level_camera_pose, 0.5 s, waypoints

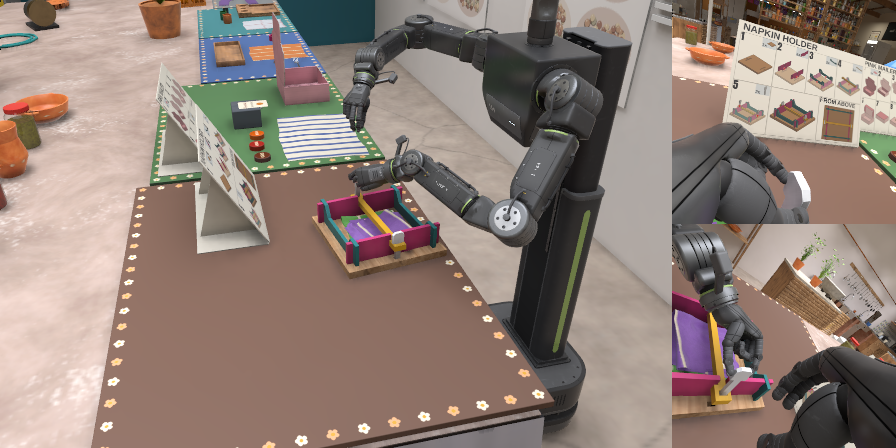R 53 621 1552, -6 98 -16, -38 -17 -91, 30, tips 12 18 105, 20 61 106, 6 61 106, -8 34 56, -17 33 50. L 46 720 1427, -30 55 78, 94 2 35, 15, tips 12 -20 104, 12 -57 105, 6 -38 53, -9 -36 47, -18 -35 43. Base. Camera 851, -1 52 85, 100 2 0
R513655638494598484462483409030t500500500i500500500m500500500r500500500l500500500 L512680607470555578594502535015t500500500i500500500m500500500r500500500l500500500 B500500500

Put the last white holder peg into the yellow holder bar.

R513655638494599484462483409030 L512686607470555578594502535000t501485496i503514496r500501501l501501501
